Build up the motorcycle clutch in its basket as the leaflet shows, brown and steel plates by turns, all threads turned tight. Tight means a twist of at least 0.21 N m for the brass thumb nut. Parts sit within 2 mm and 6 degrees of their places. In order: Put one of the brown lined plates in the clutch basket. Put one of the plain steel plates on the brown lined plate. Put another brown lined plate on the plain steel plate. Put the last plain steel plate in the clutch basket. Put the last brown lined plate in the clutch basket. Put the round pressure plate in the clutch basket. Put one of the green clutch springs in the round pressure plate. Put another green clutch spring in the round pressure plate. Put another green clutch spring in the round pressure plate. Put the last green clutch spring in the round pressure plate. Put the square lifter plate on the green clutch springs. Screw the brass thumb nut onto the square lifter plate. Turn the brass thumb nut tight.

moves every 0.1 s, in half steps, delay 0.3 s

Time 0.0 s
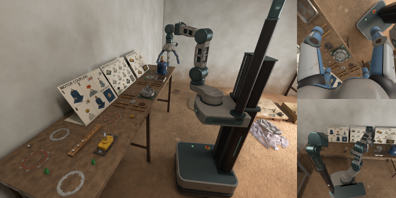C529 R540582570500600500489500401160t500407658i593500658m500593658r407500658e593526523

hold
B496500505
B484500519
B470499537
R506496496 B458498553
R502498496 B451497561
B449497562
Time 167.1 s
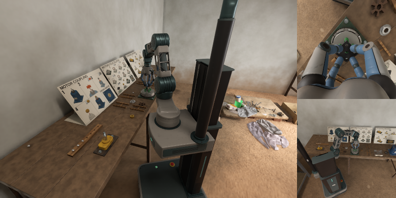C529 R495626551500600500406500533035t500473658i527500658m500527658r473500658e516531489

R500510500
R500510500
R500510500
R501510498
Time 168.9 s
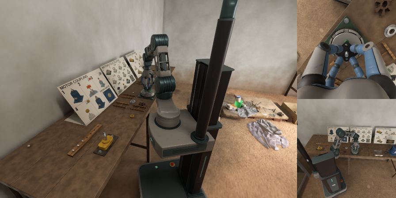C529 R495633551500600500406500533035t500473658i527500658m500527658r473500658e515532492

Rt500513494i483500492m500482491r517500491
Rt500506496i491500495m500490495r509500495
Rt500497499i502500499m500501499r498500499
Rt500493500i506500500m500506500r493500500
Rt500492500i507500500m500507500r492500500
Rt500495500r494500500
Rt500499500i502500500m500502500r498500500
hold
R498494499t500498500i503500500m500503500r497500500
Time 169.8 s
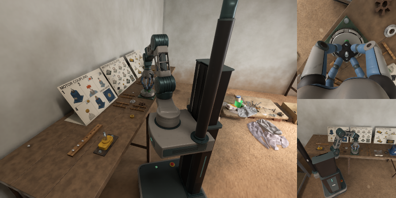C529 R495633551500600500406500533047t500466657i533500657m500532658r467500657e515532492

R498486499
R498476495500498500500t500501500i499500500m500499500r501500500
R496470489500494500500m500498500
R486468476500488500500
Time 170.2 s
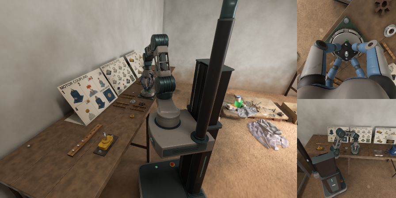C529 R495632551500600500406500533052t500465657i536500657m500535658r464500657e515532491

R475474456500482500500
R465480436500474500500
R457482418500466500500
R452486407498464499500
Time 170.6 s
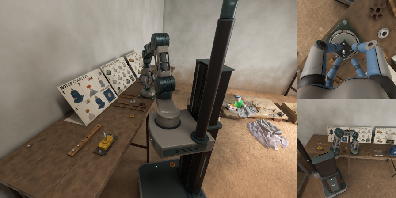C529 R493626548500600500404500527048t500467657i534500657m500534658r466500657e515530487

R451492402498464499500
R454500401498466499500
R459506399498468499500
R464512399498468499500
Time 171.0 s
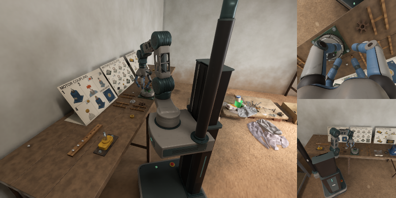C529 R482623527500600501400500500048t500467657i533500657m500534658r467500657e516527471

R466518398498468499500
R471524398498468499500e524504469
R475528397499468502500e532504486
R481528400497468501500e535502505
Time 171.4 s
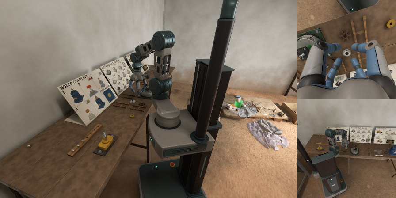C529 R474625506500600501403500476048t500467657i533500657m500534658r467500657e519526460

R483526405497470501500e527498527
R485528410498472499500e513496534
R488528414498472499500e498496530
R488526418497474501500e487496520
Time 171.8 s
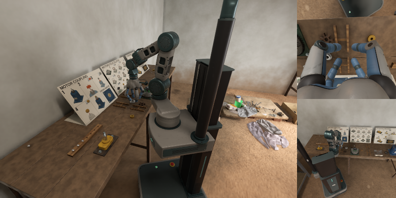C529 R470631485500600501411501454048t500467657i533500657m500534658r467500657e526527461

R489522432497478501500e482498512
R492518448497484501500e481498505
R495516467497490501500
R496512483497494501500
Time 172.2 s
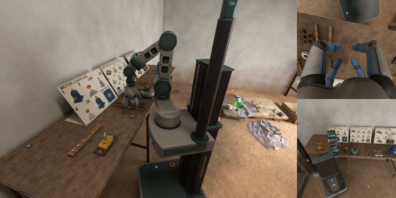C529 R468637468500600501421501438048t500467657i533500657m500534658r467500657e523526465

R497506492
R499500497500498500500
hold
hold
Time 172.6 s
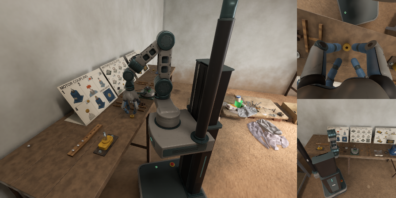C529 R467640463500600500425500434048t500467657i533500657m500534658r467500657e521526465

R501508503500494500500
R501516503500486500500
R500524500500478500500
R500530500500472500500
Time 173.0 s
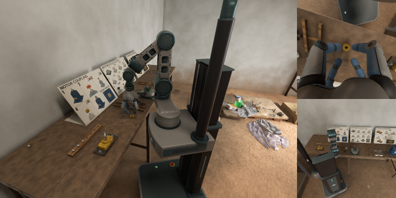C529 R467640463500600500426500433048t500467657i533500657m500534658r467500657e520526465

R500534500500472500500
R500534500500478500500e476510500
R500528500500488500500
R502522501
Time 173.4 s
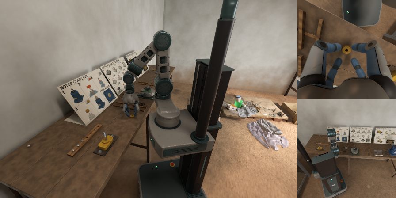C529 R467646463500600500440500420048t500467657i533500657m500534658r467500657e514526465

R500516500
R500512500
hold
hold
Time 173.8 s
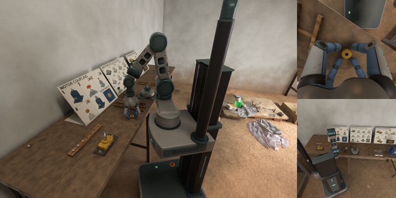C529 R467651463500600500444500417048t500467657i533500657m500534658r467500657e510528465

Rt500505500i495500500m500494500r505500500
Rt500512500i489500500m500488500r511500500
Rt500512500i489500500m500488500r511500500
Ri492500500r508500500
Rt500503498i494500497m500493497r506500497
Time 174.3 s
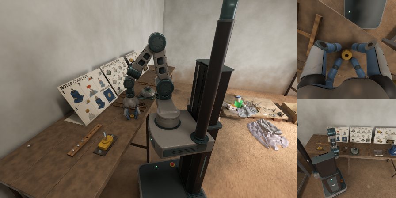C529 R467652463500600500444500417043t500470657i531500657m500531658r469500657e509528465

Rt500508495i487500493m500485492r512500493
Rt500513493i480500489m500478488r519500490
Rm500480489r518500491
Ri482500491
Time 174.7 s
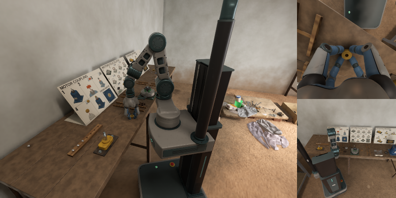C529 R467652463500600500444500417028t500477657i524500657m500524658r477500657e509528465

Rm500481490
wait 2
R500488500
R500476500
R500460504
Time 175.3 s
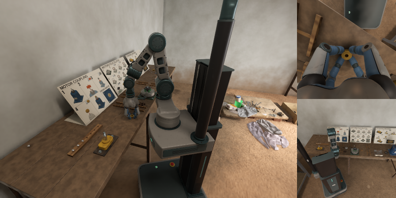C529 R467652463500600500444500417025t500478656i523500656m500522657r478500656e509528465

R501448513500498500500
R505444539e561500505
R509448565500498500500e554502506
R512452586500498500500e541502505
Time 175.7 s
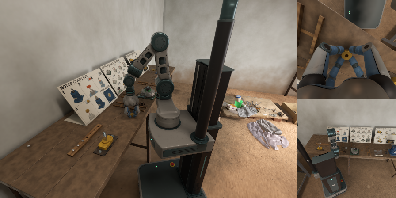C529 R467646464500600500444500417025t500478656i523500656m500522657r478500656e517527465

R514458598500498500500
R515464605500498500500
R517468606501498498500
R521472606503498499500
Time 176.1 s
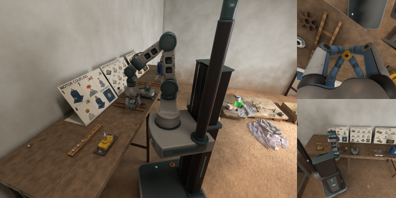C529 R469635478500600500446500416025t500478656i523500656m500522657r478500656e527527466

R526476605502496501500
R533480604
R538484602e501510533
R541490601503498499500e501512538
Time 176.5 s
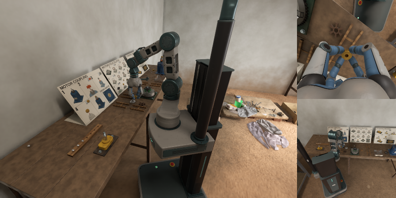C529 R473628501500600500447500415025t500478656i523500656m500522657r478500656e527528470

R545494601503496499500
R548496600
R547494597502498501500
R545496587502498501500i482499491r516499492
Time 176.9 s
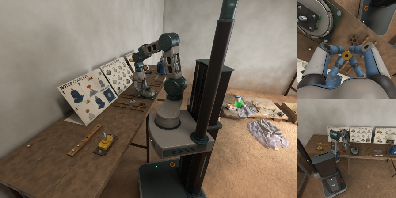C529 R481625523500600500449500414025t500478656i523500656m500522657r478500656e527530478

R538498578
R530502561501498498500
R521504546
R513508525
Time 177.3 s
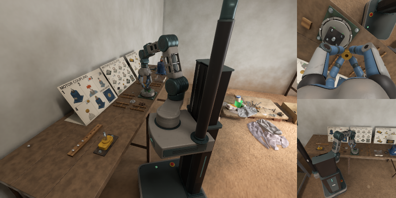C529 R490624541500600499451499413025t500478656i523500656m500522657r478500656e527533485

R504512511502500501500
hold
hold
hold
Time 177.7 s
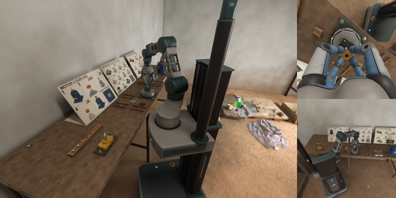C529 R495626551500600499452500413025t500478656i523500656m500522657r478500656e526536492

hold
R500502500
R498506499
R499506497
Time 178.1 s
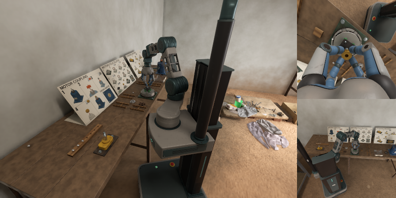C529 R495626551500600500452500413025t500478656i523500656m500522657r478500656e526536492

R499506497
R500506500i482499491m500480490r516499493
R500508500i482499491r516499493
R500510500i482499491r516499493
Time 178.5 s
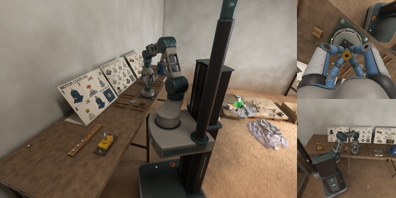C529 R495628551500600500452500412025t500478656i523500656m500522657r478500656e526536492

R500510500i482499491r516499492
R500508500i482499491r516499492
R500508500i482499491r516499492
R500510500i482499491r516499492
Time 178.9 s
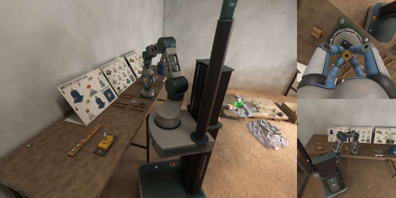C529 R495630551500600500452500413025t500478656i523500656m500522657r478500656e526536493

R500510500i482499491r516499492
R500506500i482498491r516498492
R500500500i482498491r516498492
Ri482498491r516498492
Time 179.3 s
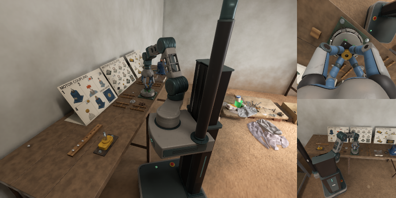C529 R495632551500600500452500413025t500478656i523500656m500522657r478500656e525537493

Ri482498491r516498492
Ri482498491r516498492
Ri482498491r516498492
Rt500511495i482498491r516498492
R500500500500504500500i482498491r516498492
R500500500500538500500i482498491m501481490r516498493
R500500500500580500500i482498491m501481490r515498493
R498500499500602500500i483498491m501481490r515498493
R498500499500604500500i483498492r515498493
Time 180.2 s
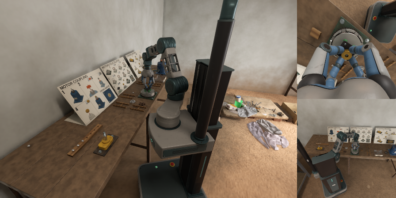C529 R495632551500600500448500415026t500478656i523500656m500522657r478500656e525537493

R498500499500604500500i483498492r515498493
R498500499500606500500i483498492r515498493e496498498
R498500499500606500500i483498492m501482491r515498493
R500500500500606500500i483498492m501482491r515498493
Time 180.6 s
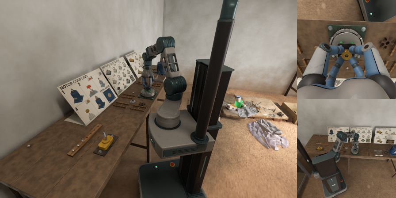C529 R495632551500600500404500471026t500478656i523500656m500522657r478500656e524535493

R498500499500606500500i483498492m501482491r515498493
R498500499500606500500i483498492m501482491r515498493
R498500499500604500500i483498492m501482491r515498493
R498500499500604500500i483498492m501482491r515498493e497498501
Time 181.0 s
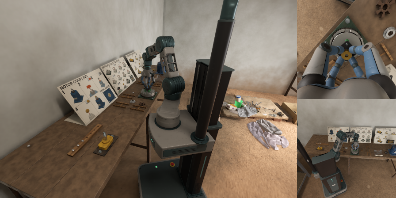C529 R495632551500600500411500546026t500478656i523500656m500522657r478500656e522535492

R500500500499606502500i483498492m501482491r515498493
R500500500499606502500i483498492m501482491r515498493
R498500499500606500500i483498492m501482491r515498493
R498500499500604500500i483498492m501482491r515498493
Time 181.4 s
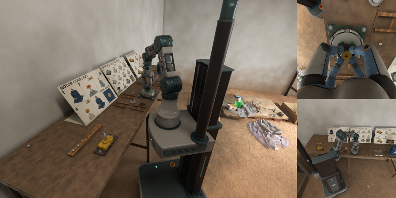C529 R495632551500600500469500595026t500478656i522500656m500522657r478500656e521534492

R498500499500604500500i483498492r515497493
R500500500500606500500i483497492r515497493
R500500500500606500500t500510495i483497491r515497492e493500497
R500500500502606501500i483497492r515497493
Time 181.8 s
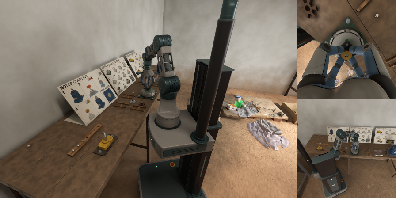C529 R495632551500600500544500590026t500478656i522500656m500523657r478500656e518533492

R500500500502606501500i483497491r515497492
R500500500500606500500i483497492r515497493
R500500500500604500500i483497492r515497493e489498500
R500500500500604500500i483497492r515497493
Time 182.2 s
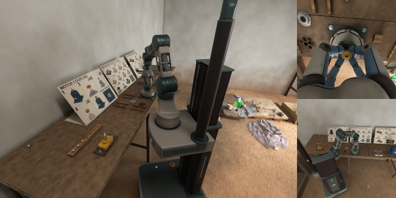C529 R495632551500600500595500533026t500478656i523500656m500522657r478500656e516533491

R500500500500606500500i483497492r515497493
R500500500500602500500t500508497i486498494m500485493r512498495
R500500500500568500500t500503499i495499498m500494498r505499498
Rt500499500i501500500m500501500r499500500
